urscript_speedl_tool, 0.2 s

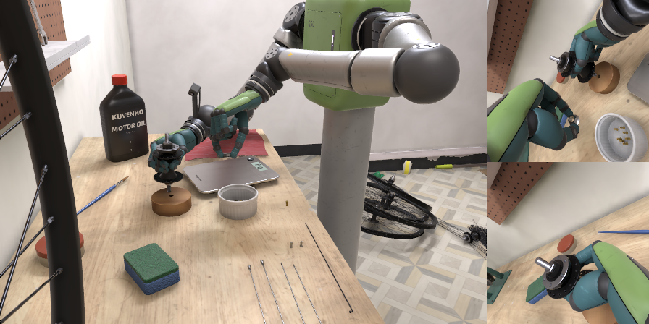R -164 360 846, 18 23 -96, -98 13 -15, 1, tips 15 38 122, 23 52 124, 9 55 123, -10 43 55, -23 42 50. L -35 327 845, -4 92 -40, 98 11 14, 4, tips 16 -33 124, 15 -61 125, 7 -44 67, -10 -41 60, -22 -41 54. Camera 469, 0 38 92, 100 0 0

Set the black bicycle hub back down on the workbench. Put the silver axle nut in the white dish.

speedl(in_tool([0.000, 0.000, 0.000, 0.00, 0.00, 0.00]), a=5) # right
rq_move(255) # right
set_thumb([0.006, 0.000, 0.000]) # right
set_index([0.000, 0.000, 0.000]) # right
set_middle([0.001, -0.005, -0.003]) # right
set_ring([0.000, 0.000, 0.000]) # right
set_little([0.000, 0.000, 0.000]) # right
speedl(in_tool([0.015, 0.075, 0.074, 0.17, -0.18, 0.52]), a=5) # left
rq_move(255) # left
set_thumb([0.000, 0.000, 0.000]) # left
set_index([0.000, 0.000, 0.000]) # left
set_middle([0.000, 0.000, 0.000]) # left
set_ring([0.000, 0.000, 0.000]) # left
set_little([0.000, 0.000, 0.000]) # left
